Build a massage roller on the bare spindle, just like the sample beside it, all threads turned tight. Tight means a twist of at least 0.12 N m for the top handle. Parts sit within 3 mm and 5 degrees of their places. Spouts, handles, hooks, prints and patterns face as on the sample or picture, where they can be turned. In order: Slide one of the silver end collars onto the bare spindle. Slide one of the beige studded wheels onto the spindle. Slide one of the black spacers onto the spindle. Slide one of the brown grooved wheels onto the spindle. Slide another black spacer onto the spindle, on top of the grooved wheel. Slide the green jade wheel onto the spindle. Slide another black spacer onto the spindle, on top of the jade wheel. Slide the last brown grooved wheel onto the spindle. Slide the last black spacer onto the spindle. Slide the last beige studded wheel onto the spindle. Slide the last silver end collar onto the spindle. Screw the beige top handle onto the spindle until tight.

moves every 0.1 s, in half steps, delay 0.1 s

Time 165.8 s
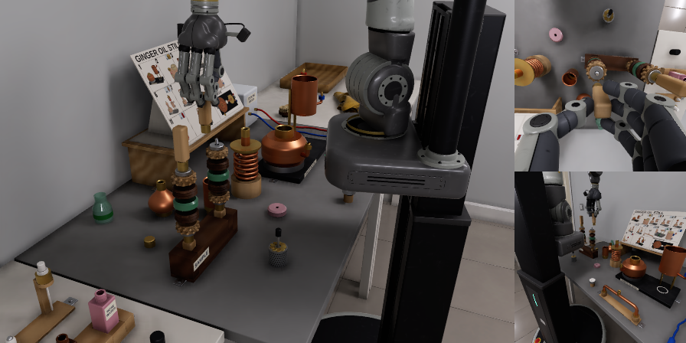C525 R469573511496600492463492407020t500480675i530512676m500523679r470512676e563469510

R511502498498500500500
R521506495t500506498i500501500r500501500
R525508494496500499500
R525510494
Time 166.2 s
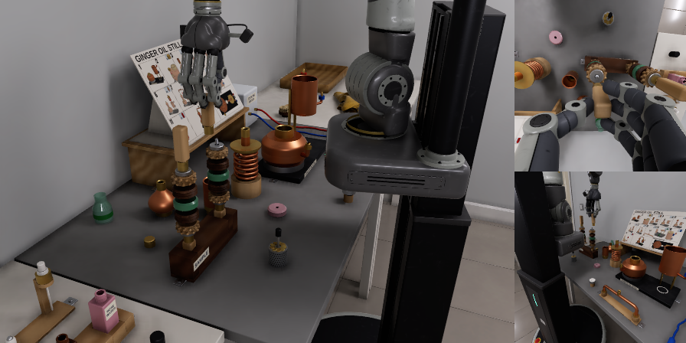C525 R471574510497600492463491407020t500480676i530512676m500523679r470512676e565468511

R515514496498500500500
R507514497t500509497i500499500m500484495r500499500
R500510500
R500508500
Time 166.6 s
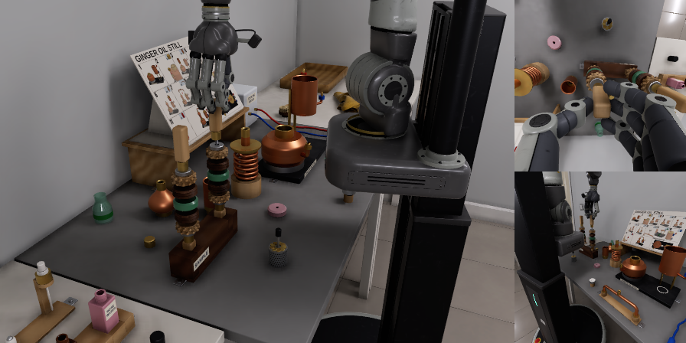C525 R475577509497599490463489408020t500479676i530513677m500522679r470513676e567469512

R500506498511500496500
R499506496521500493500
R499504496517500495500
Rt500509497m500487496
